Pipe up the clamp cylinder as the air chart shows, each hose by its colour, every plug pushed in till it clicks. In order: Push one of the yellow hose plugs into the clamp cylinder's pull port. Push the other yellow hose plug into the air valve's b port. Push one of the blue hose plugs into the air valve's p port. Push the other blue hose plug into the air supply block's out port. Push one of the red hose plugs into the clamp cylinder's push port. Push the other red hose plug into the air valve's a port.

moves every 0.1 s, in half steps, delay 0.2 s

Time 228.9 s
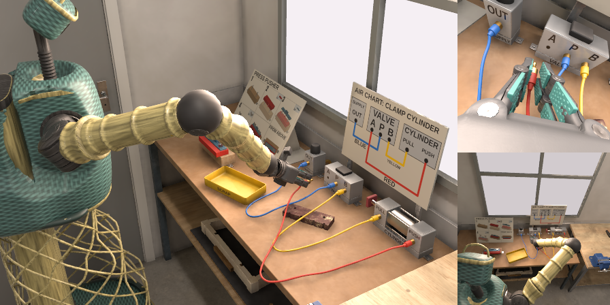C529 R557753655567559546557500418015e475636553

R518506510503512497500
R512504508501506498500
hold
hold
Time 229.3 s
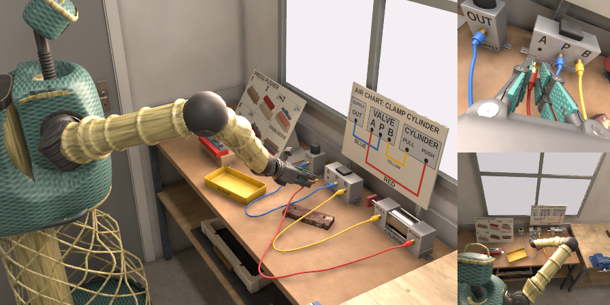C529 R561754657575555538545500411015e478639557

hold
R519500506
R538500512499500497500
R541500515
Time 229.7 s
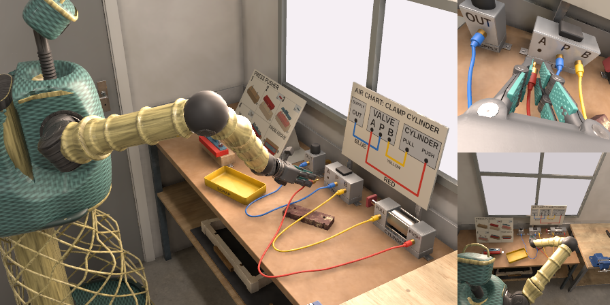C529 R561754657575554537545500411015e478639558

R533498514e511500526
R524496511
R518498510
R518500510
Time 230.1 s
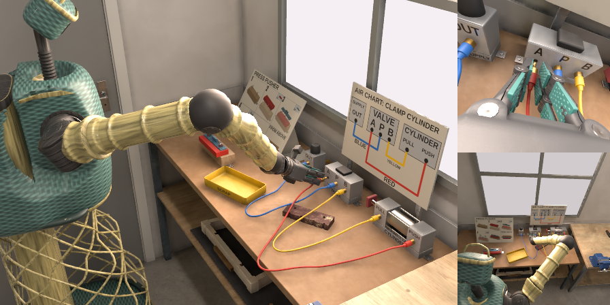C529 R570754660575554537545499411015e481640564

R518498510501500498500
R522498511501500496500
R527498515
R525498514502500494500
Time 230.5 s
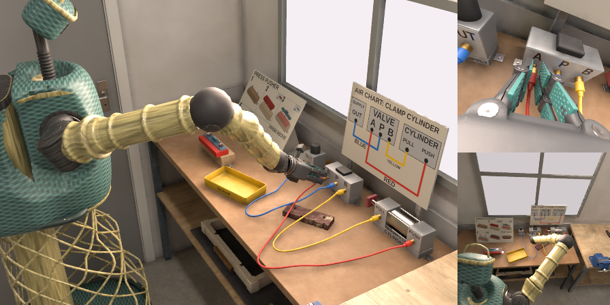C529 R572754661575554537545499411015e482640566

R531496516502500492500
hold
R529496513
hold
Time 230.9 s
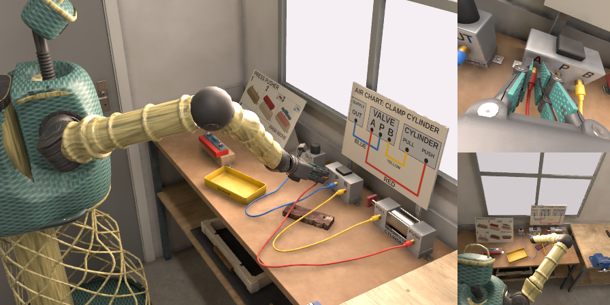C529 R573754662575555537545499411015e483640568

R522496511504500493500
hold
hold
R516496509502500494500
